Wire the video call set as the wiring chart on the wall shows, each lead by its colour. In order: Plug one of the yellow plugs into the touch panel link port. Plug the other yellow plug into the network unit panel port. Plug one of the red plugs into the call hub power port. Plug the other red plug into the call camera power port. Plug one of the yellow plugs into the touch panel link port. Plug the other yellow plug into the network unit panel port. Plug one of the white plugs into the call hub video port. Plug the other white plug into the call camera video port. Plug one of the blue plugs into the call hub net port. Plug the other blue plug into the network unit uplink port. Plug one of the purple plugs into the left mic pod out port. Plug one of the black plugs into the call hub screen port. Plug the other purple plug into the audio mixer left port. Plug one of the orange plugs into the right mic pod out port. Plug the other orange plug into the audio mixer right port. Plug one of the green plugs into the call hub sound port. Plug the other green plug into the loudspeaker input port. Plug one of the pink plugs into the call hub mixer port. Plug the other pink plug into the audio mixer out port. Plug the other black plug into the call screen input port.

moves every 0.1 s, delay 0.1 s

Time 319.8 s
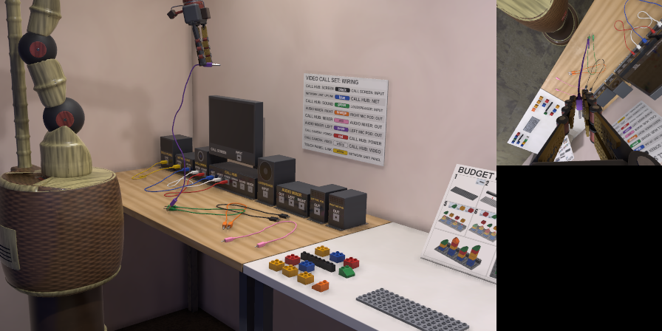C511 R465516770518598495522501598013e353448737

R540548485500496499500
R541550486500495499500
R541551487500493498500
R540552487500491498500
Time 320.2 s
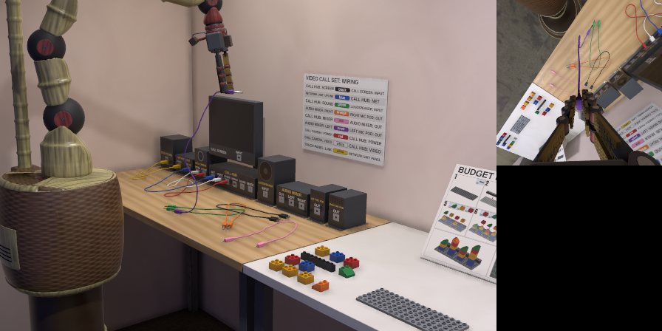C511 R483538764517598497515500599013e369451742

R538553487500490498500
R537556488500488498500
R536559489500486498500
R535561489500484498500
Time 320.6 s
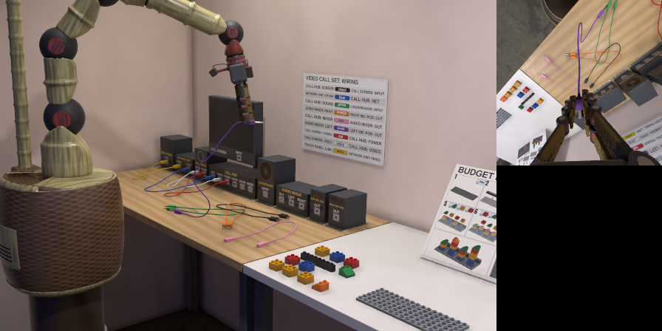C511 R501563760518598500499500600013e389457743

R533562489500482498500
R532562489500481498500
R532562489500480498500
R533562490500480498500
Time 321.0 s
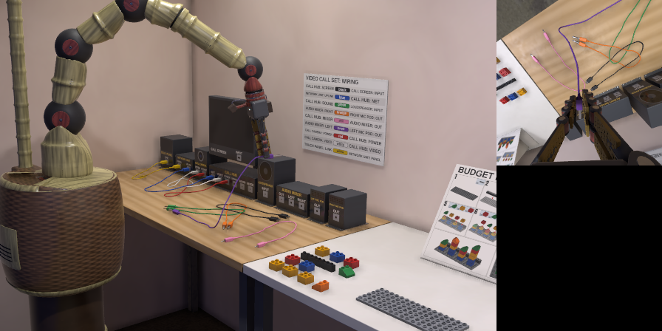C511 R516591755517598506472499596013e410469743

R533563490499481498500
R532563490499481498500
R531561492500482498500
R529554500500487498500
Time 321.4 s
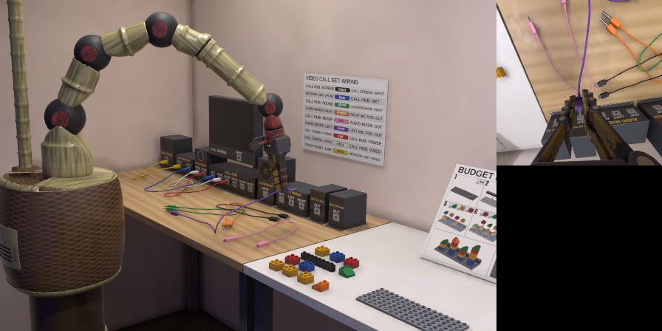C511 R531619751515598510446500584013e432488741

R526545509500493498500
R521531514
R517517515
R514505512
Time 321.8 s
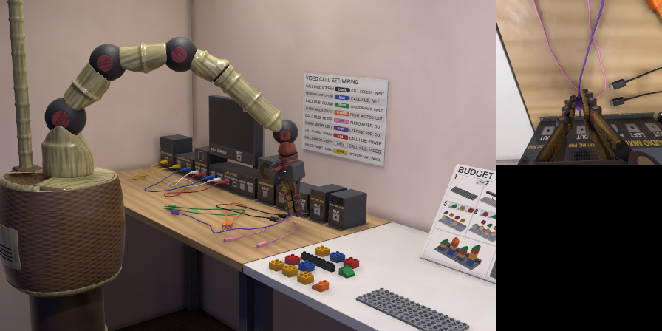C511 R542638755514598512438500579013e446506741

R511499509
R506498506
R502497503
R500498501
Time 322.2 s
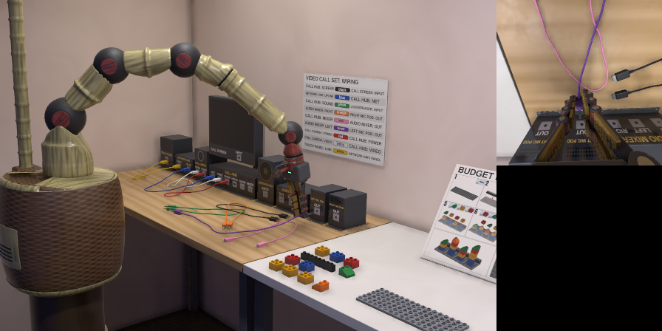C511 R546639758515598512438500579013e449511744

hold
hold
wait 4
R504496506499499502500
R509494512498499504500
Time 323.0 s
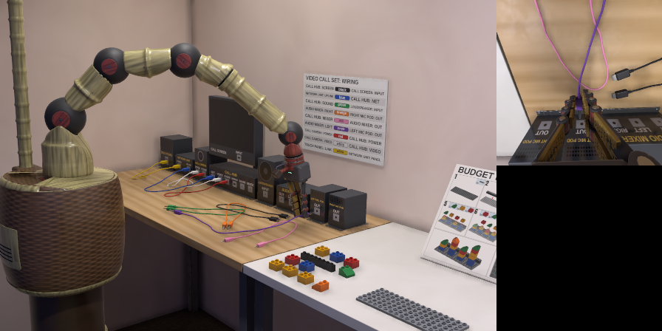C511 R546639758515598512438500579013e449511744

R510496513
R508498509
R504497504
R500498501500500500500
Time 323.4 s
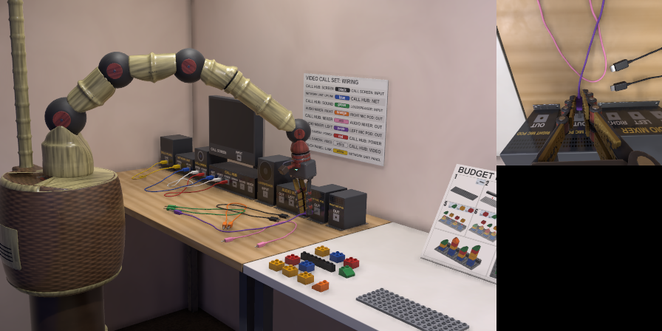C511 R551638763511599510437500578013e452516747

hold
hold
R502498503
R506498506
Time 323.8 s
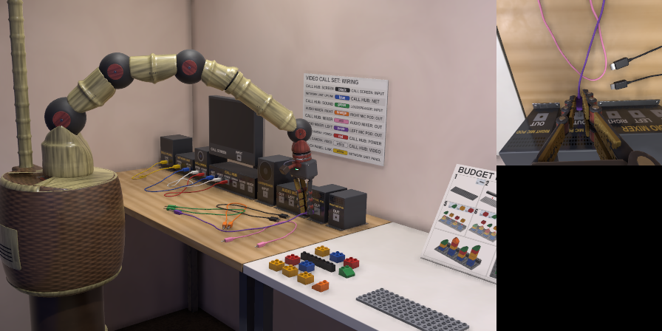C511 R551638763511599510437499578013e452516747

R508498508
R509498509
R510498509
R513498511
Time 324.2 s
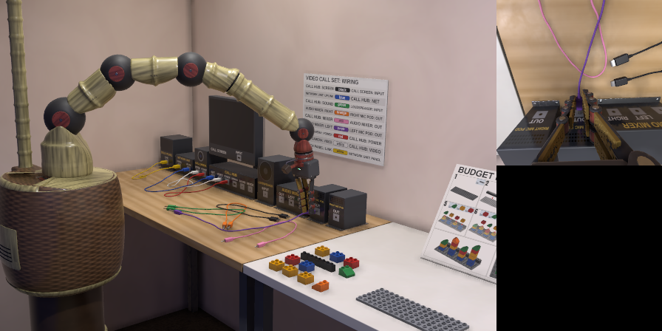C511 R552638764510599509438499578013e454519748

hold
hold
R500497501
R497497499
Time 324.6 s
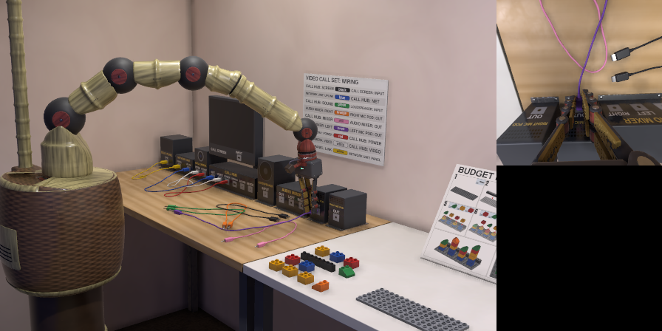C511 R555638766510599509437499578013e455522749

hold
hold
hold
R498496501501500500514
